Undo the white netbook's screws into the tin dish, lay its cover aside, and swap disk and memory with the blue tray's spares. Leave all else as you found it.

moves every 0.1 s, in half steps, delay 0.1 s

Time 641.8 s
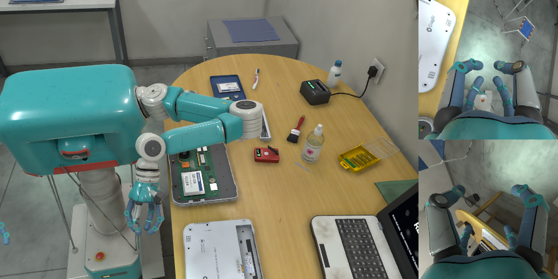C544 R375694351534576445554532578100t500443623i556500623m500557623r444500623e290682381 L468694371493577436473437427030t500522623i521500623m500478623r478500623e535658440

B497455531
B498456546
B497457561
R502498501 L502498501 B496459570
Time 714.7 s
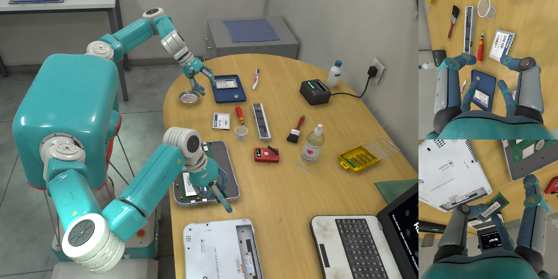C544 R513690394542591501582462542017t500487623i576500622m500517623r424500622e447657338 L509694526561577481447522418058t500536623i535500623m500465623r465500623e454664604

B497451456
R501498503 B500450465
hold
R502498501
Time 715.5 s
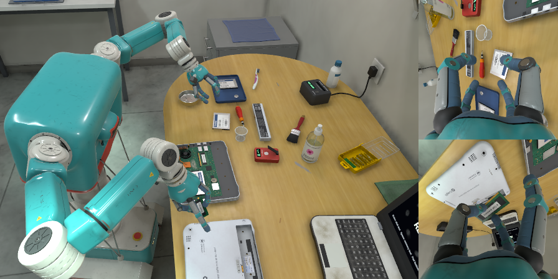C544 R501690382542591496587461532017t500487623i576500622m500517623r424500622e430657333 L513694513559577474438522425058t500536623i535500623m500465623r465500623e467664597

hold
hold
hold
hold
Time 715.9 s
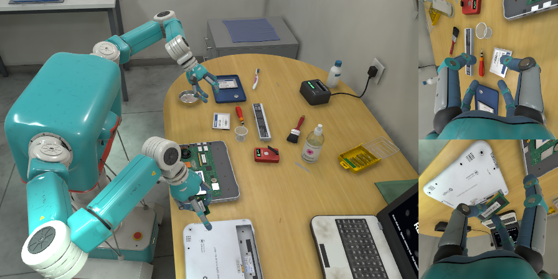C544 R502690383542591497586461533017t500487623i576500622m500517623r424500622e431657334 L512694514559577474439522424058t500536623i535500623m500465623r465500623e465664598

L497500486502500505500 B500500500
L493502467505498510500
L484504434507498520500
R505498508500498500500 L486512422510492529500
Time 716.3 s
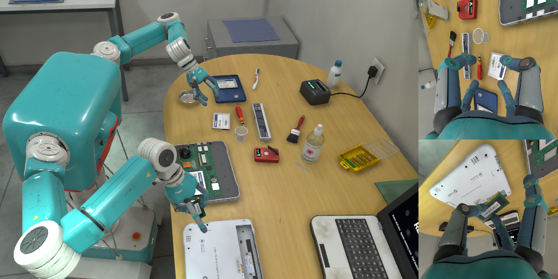C544 R499690381542591496587461531017t500487623i576500622m500517623r424500622e428657333 L511694509556579475437521425058t500536623i535500623m500465623r465500623e470665593

R510500508 L485518404512492537500
R497496501 L478514387515492540500
R493496495 L479516379517494541500
R496498494 L482524378515494540500
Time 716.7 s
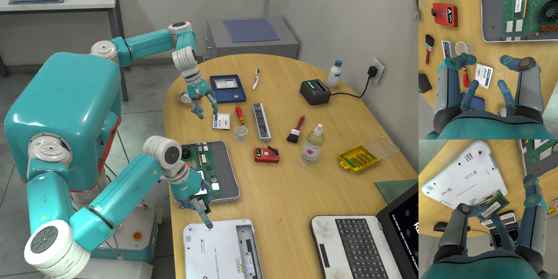C544 R503690384542591497586461534017t500487623i576500622m500517623r424500622e432658334 L508698491534593485438511422058t500536623i535500623m500465623r465500623e483664569

R495498496 L484536396514494537500
L485546415513494533500
L491542445511496523500
L497528469505496515500
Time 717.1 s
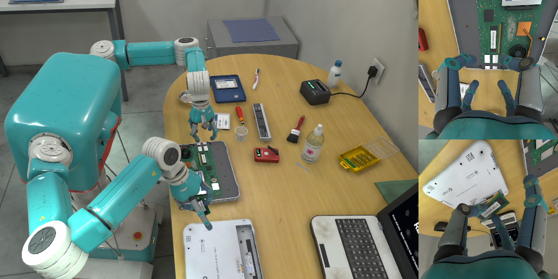C544 R502690383542591497586461534017t500487623i576500622m500517623r424500622e431657334 L505707469507600497440502420058t500536623i535500623m500465623r465500623e489666540

R497496501500502500500 L499512487502498507500
hold
hold
R498496499
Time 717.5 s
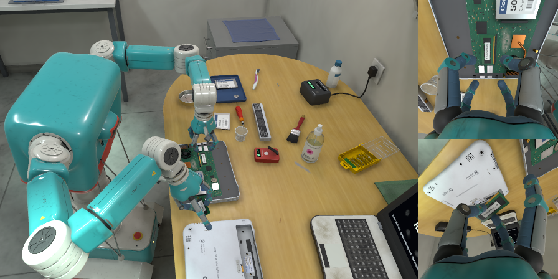C544 R502690383542591496586461533017t500487623i576500622m500517623r424500622e431657334 L504711464500600500441500419058t500536623i535500623m500465623r465500623e489668534

hold
hold
L499514487
L500530477
